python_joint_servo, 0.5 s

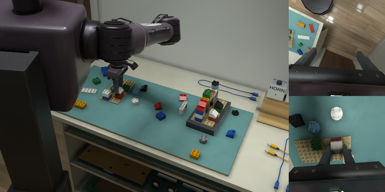R joints 73 30 -99 81 -70 -11 67, 490 -138 72, -1 0 -100, -96 29 1, 30. L joints -12 138 20 106 -76 45 126, 433 353 455, 0 0 -100, 0 100 0, 110. Torso joints 835. Base. Camera -758 -415 991, 79 10 -60, 13 -99 1
right.servo_j([1.278, 0.516, -1.734, 1.413, -1.224, -0.201, 1.175])
right.gripper.move(0.030)
left.servo_j([-0.205, 2.410, 0.346, 1.855, -1.318, 0.785, 2.202])
left.gripper.move(0.110)
torso.move(0.835)
base.move(0.000, 0.000, 0.000)

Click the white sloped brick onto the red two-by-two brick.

right.servo_j([1.270, 0.509, -1.741, 1.399, -1.213, -0.211, 1.169])
right.gripper.move(0.000)
